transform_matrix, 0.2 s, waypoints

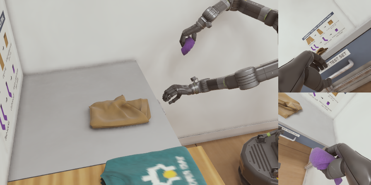R 609 -153 960, 11 0 -99, 99 2 11, 5, tips 21 42 122, 30 61 126, 5 61 126, -13 57 122, -28 57 109. L 735 98 755, 68 18 -71, -68 -18 -71, 31, tips 15 -24 124, 21 -70 126, 4 -70 125, -13 -71 122, -28 -73 109. Base. Camera 784 1718 1746, 6 -86 -50, -100 -4 -5
right matrix: -0.016 0.994 0.107 0.609 1.000 0.016 0.003 -0.153 0.001 0.107 -0.994 0.960; gripper: 0.005; thumb: 0.021 0.042 0.122; index: 0.030 0.061 0.126; middle: 0.005 0.061 0.126; ring: -0.013 0.057 0.122; little: -0.028 0.057 0.109
left matrix: 0.250 -0.685 0.684 0.735 -0.968 -0.176 0.178 0.098 -0.001 -0.707 -0.707 0.755; gripper: 0.031; thumb: 0.015 -0.024 0.124; index: 0.021 -0.070 0.126; middle: 0.004 -0.070 0.125; ring: -0.013 -0.071 0.122; little: -0.028 -0.073 0.109
base: 0.000 0.000 0.000

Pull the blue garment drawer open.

right matrix: -0.019 0.994 0.107 0.609 1.000 0.019 0.003 -0.153 0.001 0.107 -0.994 0.960; gripper: 0.000; thumb: 0.022 0.080 0.098; index: 0.020 0.038 0.114; middle: 0.005 0.047 0.119; ring: -0.013 0.055 0.121
left matrix: 0.259 -0.660 0.705 0.747 -0.966 -0.176 0.190 0.093 -0.001 -0.730 -0.683 0.748; gripper: 0.023; thumb: 0.015 -0.028 0.124; index: 0.021 -0.068 0.125; middle: 0.004 -0.069 0.125
